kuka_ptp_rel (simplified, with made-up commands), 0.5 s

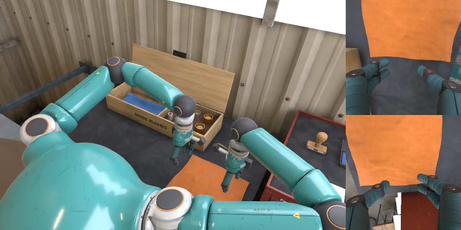R joints 114 100 -72 134 106 -86 62, 384 -281 96, 2 1 -100, 100 -3 2, 54, tips 0 -36 146, 12 35 146, -12 35 146. L joints 135 31 -82 102 -75 83 -82, 387 -88 94, 2 0 -100, -100 2 -2, 54, tips 0 36 145, 12 -35 147, -12 -35 147. Torso joints 355. Base. Camera -169 -388 789, 67 41 -62, 54 -84 2

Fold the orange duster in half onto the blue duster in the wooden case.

R: PTP_REL {A1 -5.15, A2 4.91, A3 -2.34, A4 3.19, A5 -4.07, A6 5.26, A7 -3.29}
R: GRIP(54.3)
L: PTP_REL {A1 -1.62, A2 -5.07, A3 -1.88, A4 -0.73, A5 -3.05, A6 -2.55, A7 3.70}
L: GRIP(53.9)
